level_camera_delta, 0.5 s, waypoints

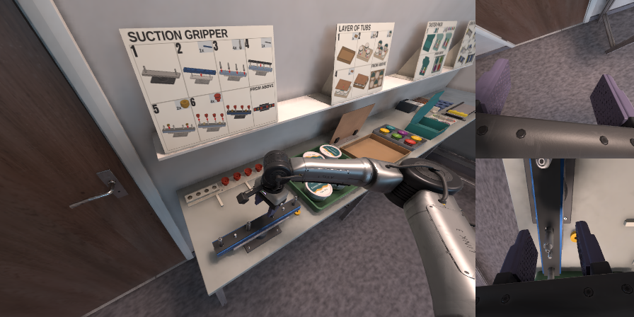R 95 477 295, -6 100 -6, -62 1 79, 47. L -472 266 -147, -21 79 58, 97 22 6, 94. Base. Head -24 42. Camera 636, 0 67 75, 100 0 0

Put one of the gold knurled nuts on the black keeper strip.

R539534562474437518496 L500500500 B500500500 E500500
